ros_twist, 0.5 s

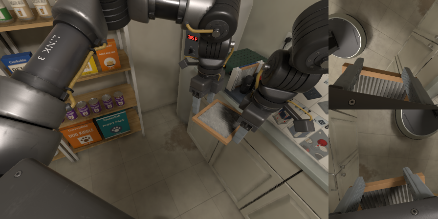R 465 -69 1090, 3 5 -100, -92 40 0, 69. L 525 70 1090, -3 -5 -100, 92 -39 -1, 70. Base. Head 25 46. Camera 123 34 1459, 63 29 -72, 42 -91 0

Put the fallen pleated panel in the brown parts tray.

right_twist: {linear: {x: 0.000, y: 0.000, z: 0.086}, angular: {x: 0.00, y: 0.00, z: 0.00}}
right_gripper: {position: 0.070}
left_twist: {linear: {x: -0.001, y: 0.002, z: 0.087}, angular: {x: 0.00, y: 0.00, z: 0.00}}
left_gripper: {position: 0.070}
cmd_vel: {linear: {x: 0.000, y: 0.000}, angular: {z: 0.000}}
head: {pan: 0.00, tilt: 0.00}
